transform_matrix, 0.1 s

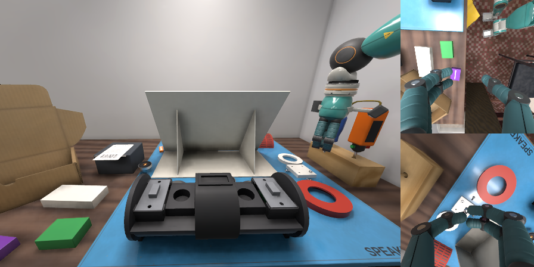R 496 -418 917, 0 0 -100, -54 84 0, 0, tips 0 -9 129, 12 8 130, -12 5 129. L 359 260 985, 0 0 -100, -99 15 0, 53, tips 0 36 146, 12 -35 146, -12 -34 147. Base. Head -9 19. Camera 200 -15 1084, 93 -15 -32, -16 -99 0
right matrix: -0.843 -0.538 -0.002 0.496 -0.538 0.843 0.000 -0.418 0.001 0.001 -1.000 0.917; gripper: 0.000; thumb: 0.000 -0.009 0.129; index: 0.012 0.008 0.130; middle: -0.012 0.005 0.129
left matrix: -0.154 -0.988 -0.005 0.359 -0.988 0.154 0.002 0.260 -0.001 0.005 -1.000 0.985; gripper: 0.053; thumb: 0.000 0.036 0.146; index: 0.012 -0.035 0.146; middle: -0.012 -0.034 0.147
base: 0.000 0.000 0.000
head: -0.164 0.329

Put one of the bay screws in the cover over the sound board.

right matrix: -0.662 -0.749 -0.010 0.456 -0.749 0.662 0.000 -0.398 0.007 0.007 -1.000 0.948; thumb: 0.000 -0.008 0.127; index: 0.012 0.005 0.129; middle: -0.012 0.006 0.129
left matrix: -0.155 -0.988 -0.005 0.359 -0.988 0.155 0.002 0.260 -0.001 0.005 -1.000 0.985; thumb: 0.000 0.035 0.146; index: 0.012 -0.034 0.146
